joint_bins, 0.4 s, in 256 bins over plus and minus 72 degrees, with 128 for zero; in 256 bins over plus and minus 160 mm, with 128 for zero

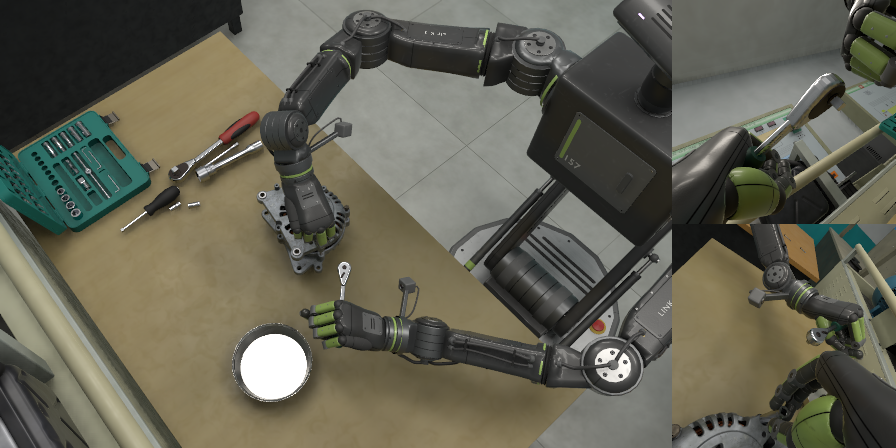R joints 87 56 -77 81 114 -75 -51, 526 -272 899, 1 -1 -100, 28 96 0, 4, tips 15 37 124, 24 58 125, 6 54 125, -10 41 60, -22 40 54. L joints 70 8 -90 64 104 33 -36, 665 -146 912, 74 -58 -34, -22 28 -94, 0, tips 26 -67 106, 21 -44 62, 5 -40 64, -10 -36 59, -18 -33 50. Torso joints 298. Camera 855 181 1968, -30 -37 -88, -76 65 -1

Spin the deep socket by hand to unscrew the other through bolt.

133 99 125 82 135 76 50 0 128 128 128 128 128 128 128 127 127 128 128 128 128 127 129 128 128 128 128 128 128 127 0 128 128 128 128 128 128 128 128 128 128 128 128 128 128 128 127
